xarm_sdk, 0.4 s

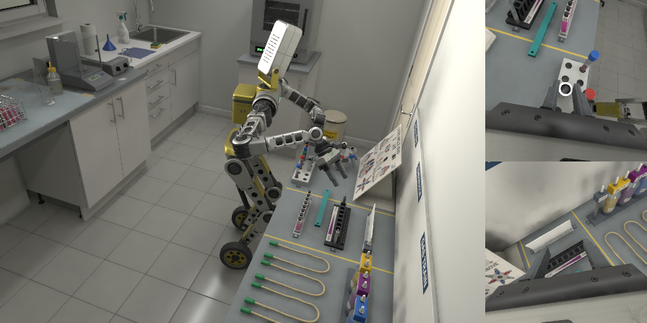R 419 -546 1050, 61 -35 -71, -50 -87 0, 64. L 316 -146 886, -8 -69 -72, -99 11 0, 25. Base. Camera 210 -1793 1886, -12 83 -55, 98 19 6
right.set_servo_cartesian([419.2, -546.1, 1049.8, 179.8, -44.9, -29.6])
right.set_gripper_position(495)
left.set_servo_cartesian([315.8, -146.4, 886.4, 179.6, -43.8, -96.1])
left.set_gripper_position(195)
base.move(0.0, 0.0, 0.0)

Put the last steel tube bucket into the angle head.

right.set_servo_cartesian([419.0, -546.1, 1050.0, 179.8, -44.9, -29.6])
left.set_servo_cartesian([333.8, -135.6, 954.0, 176.9, -41.4, -90.5])
left.set_gripper_position(134)
base.move(-0.1, 0.0, 0.0)
